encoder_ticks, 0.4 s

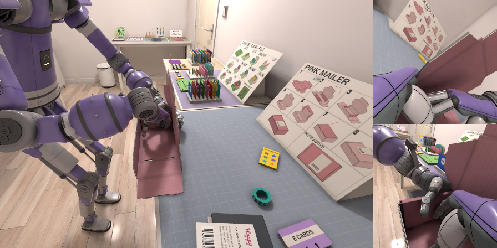R joints 42 28 -27 95 67 -75 -25, 434 -85 808, -28 18 -94, 56 83 0, 72, tips 15 1 125, 18 83 126, 4 93 125, -13 94 122. L joints 48 25 -60 78 -13 17 135, 480 -77 842, -9 -99 -10, -100 8 4, 96, tips 17 22 118, 21 -109 122, 4 -110 124, -13 -110 120. Torso joints 455. Base. Camera 566 -644 1214, 0 83 -56, 100 2 3
2531,2365,1746,3124,2806,1193,1764,72,15,1,125,18,83,126,4,93,125,-13,94,122,2591,2337,1364,2933,1900,2243,3579,96,17,22,118,21,-109,122,4,-110,124,-13,-110,120,455,0,0,2048

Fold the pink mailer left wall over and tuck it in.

2532,2366,1747,3121,2809,1195,1759,87,15,-2,124,24,106,123,4,95,125,-13,95,122,2592,2336,1364,2932,1900,2243,3579,96,11,21,118,21,-110,123,4,-110,123,-13,-110,120,455,0,0,2048
